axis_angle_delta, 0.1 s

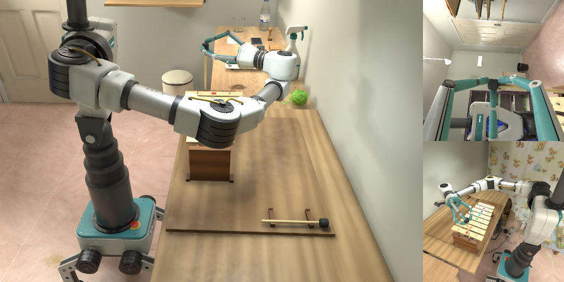R 383 163 301, -83 56 -1, -24 -38 -89, 21, tips 0 -17 199, 15 8 199, -14 8 199. Base. Camera 433 -977 699, -2 82 -57, 100 3 0

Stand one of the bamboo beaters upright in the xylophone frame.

position: -0.2 -0.2 -0.4; rotation: -0.98 -0.18 0.00 0.1; gripper: 0.6; thumb: 0.0 1.1 -0.3; index: -1.0 -0.9 -0.4; middle: 0.9 -0.9 -0.4
base: 0.0 0.0 0.0
